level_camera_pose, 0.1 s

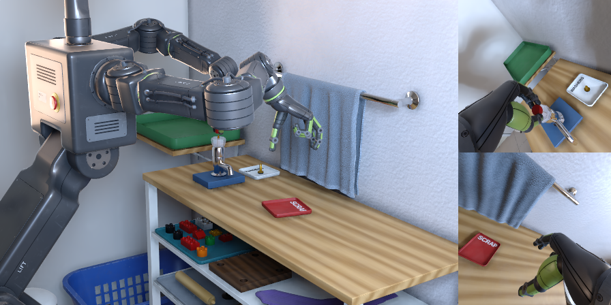R 159 456 1653, -1 100 1, 97 1 26, 92, tips 15 -7 124, 24 101 125, 6 101 125, -10 40 66, -21 39 60. L -30 511 2037, 0 100 0, 27 0 -96, 16, tips 16 -32 124, 24 -62 126, 6 -63 125, -10 -43 56, -22 -41 51. Base. Camera 681, 0 28 96, 100 0 0
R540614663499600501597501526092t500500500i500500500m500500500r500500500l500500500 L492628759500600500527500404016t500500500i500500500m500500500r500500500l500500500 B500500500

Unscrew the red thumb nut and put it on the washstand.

Rl501500500 L492628760500600500527500404001t501486496i499507498m500507497l501501501
